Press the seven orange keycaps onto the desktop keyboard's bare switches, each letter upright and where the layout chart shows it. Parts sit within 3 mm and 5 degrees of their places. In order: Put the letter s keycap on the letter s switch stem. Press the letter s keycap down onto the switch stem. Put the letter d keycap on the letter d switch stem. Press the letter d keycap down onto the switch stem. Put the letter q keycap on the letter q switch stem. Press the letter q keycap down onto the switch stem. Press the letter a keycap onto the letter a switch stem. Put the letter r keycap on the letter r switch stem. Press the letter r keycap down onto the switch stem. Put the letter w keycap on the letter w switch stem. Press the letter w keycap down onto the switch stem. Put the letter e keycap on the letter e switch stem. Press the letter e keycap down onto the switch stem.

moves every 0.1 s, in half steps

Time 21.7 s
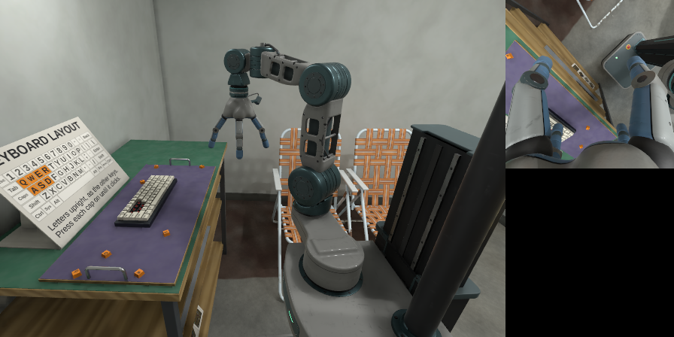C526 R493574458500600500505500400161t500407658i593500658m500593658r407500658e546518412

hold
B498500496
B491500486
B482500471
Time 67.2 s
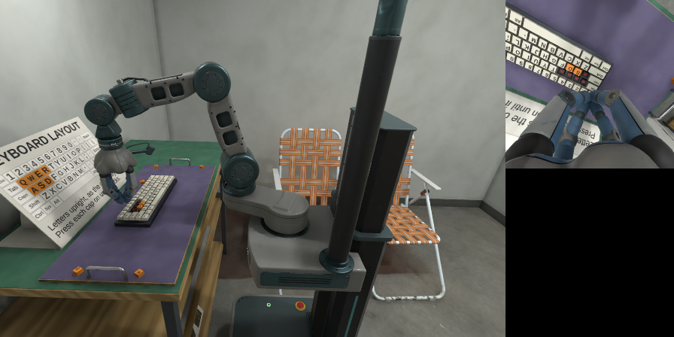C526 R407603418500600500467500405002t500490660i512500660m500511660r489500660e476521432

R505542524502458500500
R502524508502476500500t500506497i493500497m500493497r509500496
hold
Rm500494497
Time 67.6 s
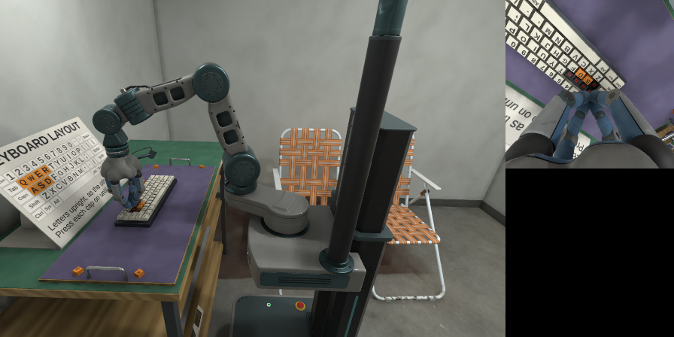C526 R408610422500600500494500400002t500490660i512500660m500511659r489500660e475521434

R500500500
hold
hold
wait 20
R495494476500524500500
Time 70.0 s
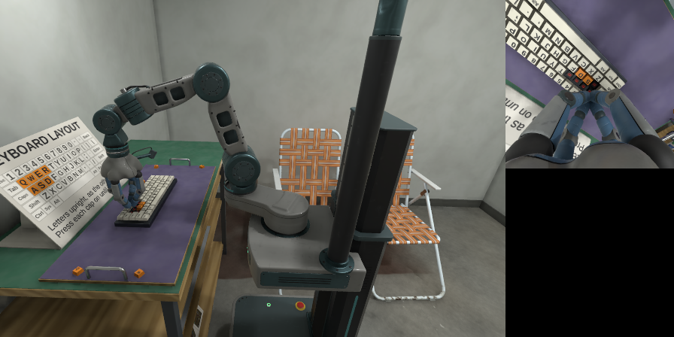C526 R408610422500600500494500400002t500490660i512500660m500511659r489500660e475521434

R490488448500550500500t500502497i497500497m500498497r504500496
R484486415500574500500t500492498i507500498m500507498r494500498
R480488397500592500500t500485499i514500498m500515499r485500498e474506449
R479490387500602500500i515500499m500515500r485500499
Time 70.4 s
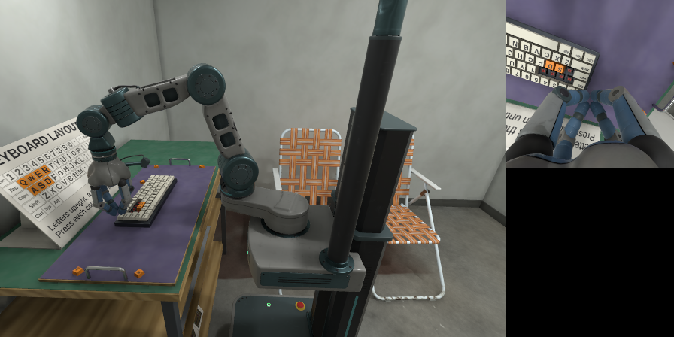C526 R405608407500600500446500416015t500483658i517500658m500517658r484500658e471522426

R479494387500604500500t500490500
R479498387500604502500t500495499i505500500m500505500
R479500389500602502500
R480502397500594500500
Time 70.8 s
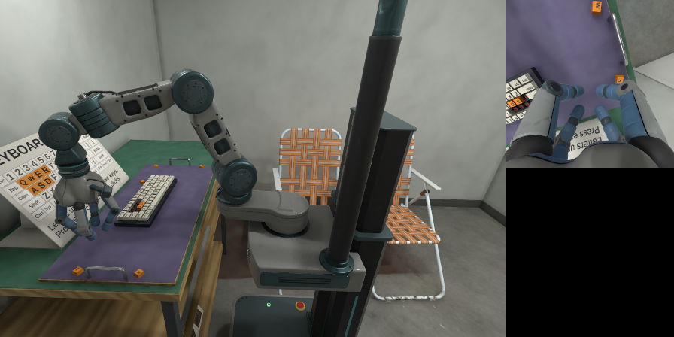C526 R400607383500600501403500476036t500473657i527500658m500527658r473500658e464524410

R482508409498584500500
R487514431498566502500
R492518456500548502500
R497512478500526502500
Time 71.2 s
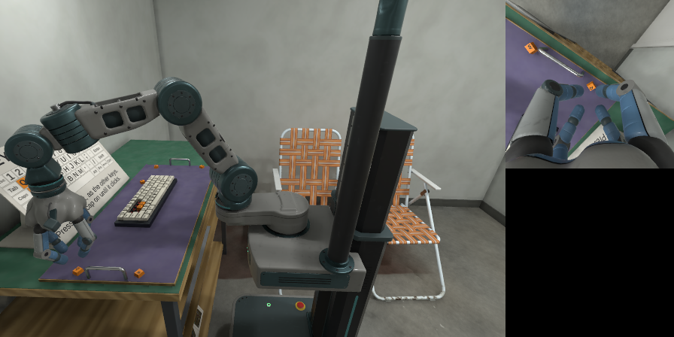C526 R397610367500600501403500526036t500472657i527500658m500528658r473500658e459528399

hold
hold
hold
R503514474488514503500
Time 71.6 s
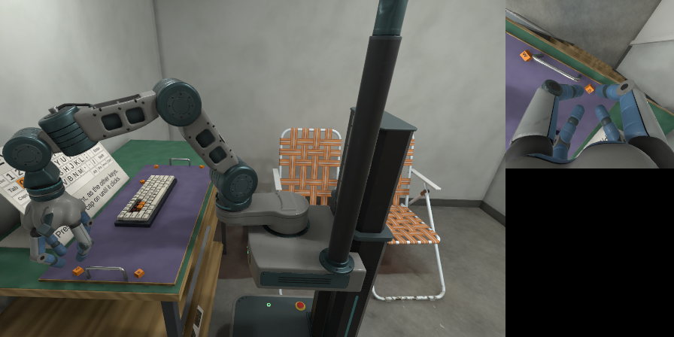C526 R397610366500600500404500529036t500472657i527500658m500528658r473500658e459528398

R508528452480528507500
R508536462484522505500
R505538484
R500534500
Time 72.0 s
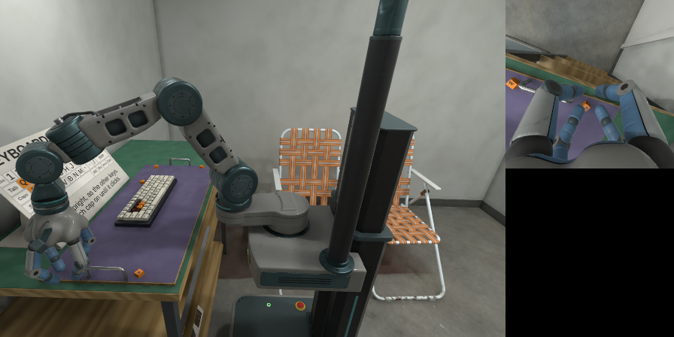C526 R398617359496600491409500542036t500472657i527500658m500528658r473500658e460528398

R500526502
R498516502
R490506504
R482500509
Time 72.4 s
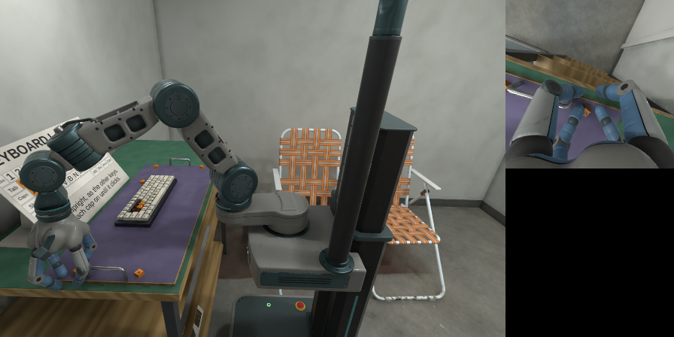C526 R397621360496599491409500542036t500472657i527500658m500528658r473500658e458529398

R476498511
R473500513
R474498511
R486488507
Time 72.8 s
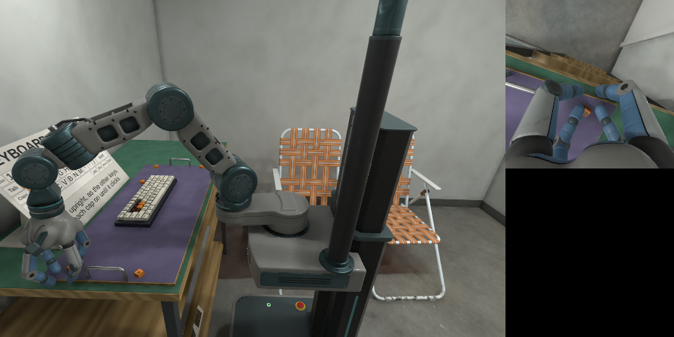C526 R392621362496599491409500542036t500472657i527500658m500528658r473500658e455531398

R498480506502500500500
R501488524510500496500
R498502544518500493500
R497506534514500493500
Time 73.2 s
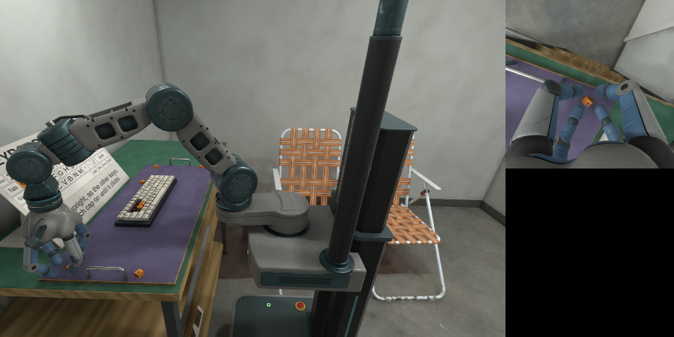C526 R391619367499600497409500542036t500472657i527500658m500528658r473500658e454531398

R499502514
R502500502
hold
R500502500t500504500i496500500m500495500r504500500
